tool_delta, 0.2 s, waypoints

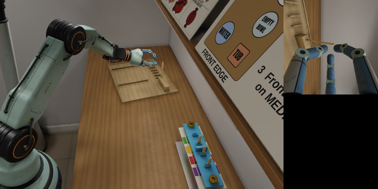R 69 603 1058, 88 37 28, 46 -80 -38, 17, tips 0 -16 146, 14 8 146, -14 8 147. Base. Camera 756, 0 62 79, 100 0 0

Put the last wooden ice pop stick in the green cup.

R499499515499500500499t500500500i500500500m500500500 B500499500
